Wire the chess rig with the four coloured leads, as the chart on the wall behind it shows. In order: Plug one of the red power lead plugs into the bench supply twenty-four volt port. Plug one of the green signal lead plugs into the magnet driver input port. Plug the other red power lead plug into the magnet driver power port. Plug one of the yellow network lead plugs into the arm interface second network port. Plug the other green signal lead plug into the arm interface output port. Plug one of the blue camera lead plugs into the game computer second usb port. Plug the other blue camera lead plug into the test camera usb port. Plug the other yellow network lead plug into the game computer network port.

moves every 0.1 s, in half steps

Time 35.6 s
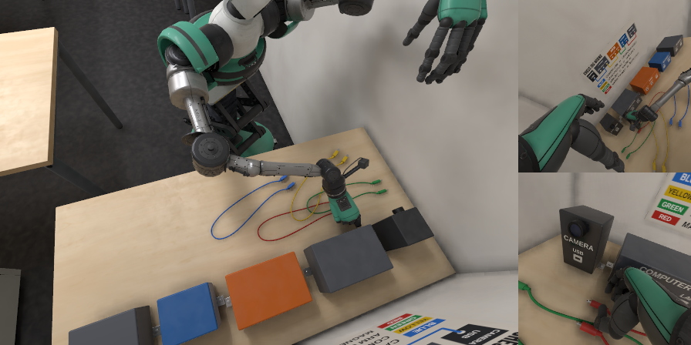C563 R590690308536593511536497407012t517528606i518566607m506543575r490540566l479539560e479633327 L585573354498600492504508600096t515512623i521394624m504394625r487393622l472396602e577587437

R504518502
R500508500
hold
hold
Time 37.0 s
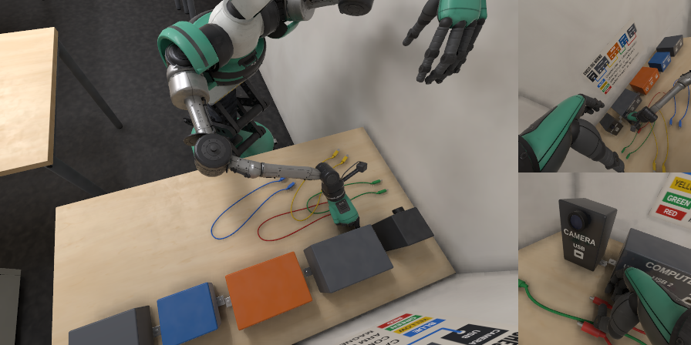C563 R591693307536593511537497407011t518528606i518566607m506543575r490540566l479539560e479635327 L585573354498600492504508600096t515512623i521394624m504394625r487393622l472396602e577587437

hold
hold
hold
R500500502
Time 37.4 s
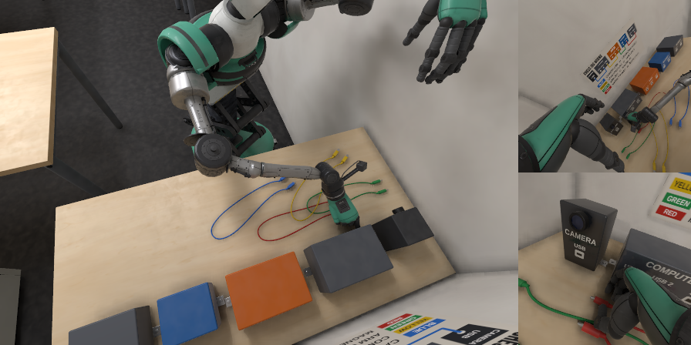C563 R591693307536592511537496407012t517528606i518566607m506543575r490540566l479539560e479635327 L585573354498600492504508600096t515512623i521394624m504394625r487393622l472396602e577587437

hold
hold
R500500502
hold
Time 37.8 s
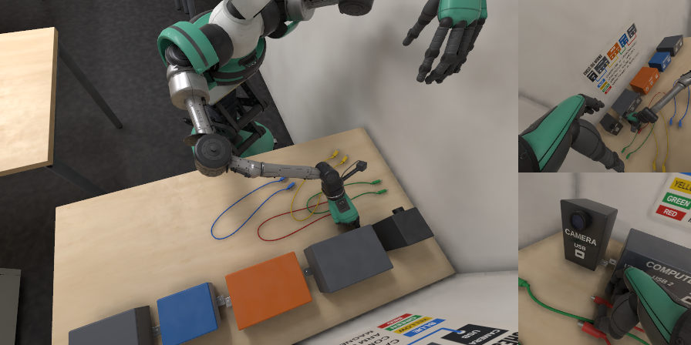C563 R591693308536592511537497407012t517528606i518566607m506543575r490540566l479539560e479635327 L585573354498600492504508600096t515512623i521394624m504394625r487393622l472396602e577587437

R500502502
hold
hold
hold
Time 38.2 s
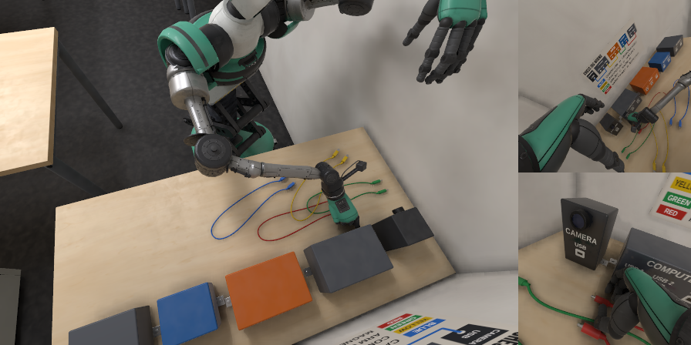C563 R591694308536592511537497407012t517528606i518566607m506543575r490540566l479539560e479635327 L585573354498600492504508600096t515512623i521394624m504394625r487393622l472396602e577587437

hold
hold
R496498506
R492498512
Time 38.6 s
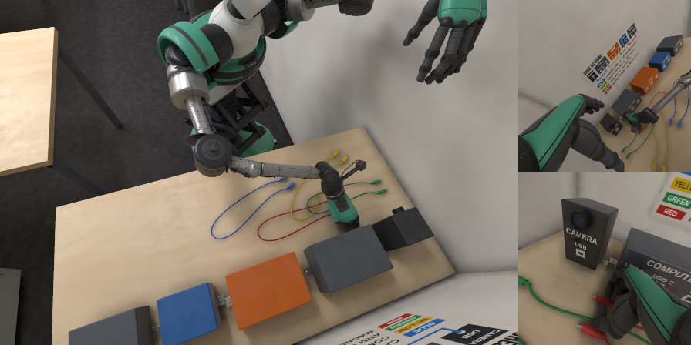C563 R591694308537592511537496407012t517528606i518566607m506543575r490540566l479539560e479635327 L585573354498600492504508600096t515512623i521394624m504394625r487393622l472396602e577587437

hold
hold
R500500500
hold
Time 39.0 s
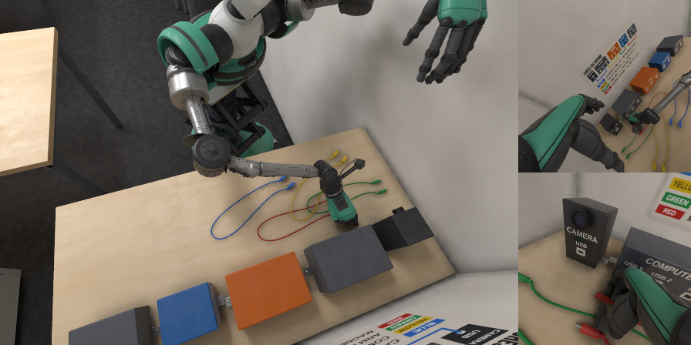C563 R590694309537592511536496407012t517528606i518566607m506543575r490540566l479539560e478635327 L585573354498600492504508600096t515512623i521394624m504394625r487393622l472396602e577587437

hold
hold
hold
Rt500505500i500495500
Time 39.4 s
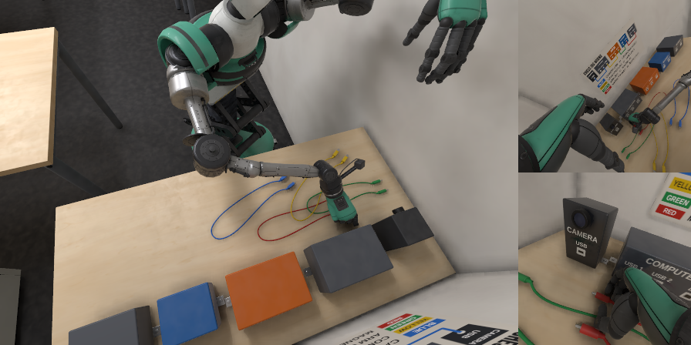C563 R590694309536592511537496407012t517528606i518566607m506543575r490540566l479539560e479635327 L585573354498600492504508600096t515512623i521394624m504394625r487393622l472396602e577587437

hold
hold
Ri501495500
Rt500501500i501495500
